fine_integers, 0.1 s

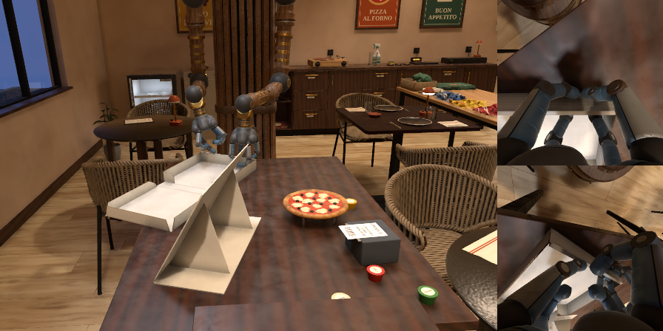R 508 -84 62, 12 30 -95, 32 89 32, 9, tips 0 5 174, 34 0 132, 0 34 132, -35 0 132. L 561 72 18, 5 -2 -100, -43 90 -4, 15, tips 0 17 173, 17 2 172, -3 -18 172, -19 -1 173. Base. Camera 2278 299 624, -94 -11 -33, -11 99 -2
50816,-8425,6184,5233,29899,4923,904,0,535,17424,3422,2,13190,16,3400,13199,-3464,-49,13212,56108,7184,1778,-6824,30225,-442,1545,0,1744,17263,1689,157,17188,-332,-1761,17229,-1941,-125,17271,0,0,0

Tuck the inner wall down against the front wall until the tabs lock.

50502,-8613,5198,5299,30030,4735,4056,0,-2567,18870,3430,4,13182,18,3397,13209,-3429,15,13265,56168,7178,1821,-6816,30224,-430,1192,0,1657,17222,1590,109,17207,-234,-1566,17128,-1755,44,17176,-8,-16,-6
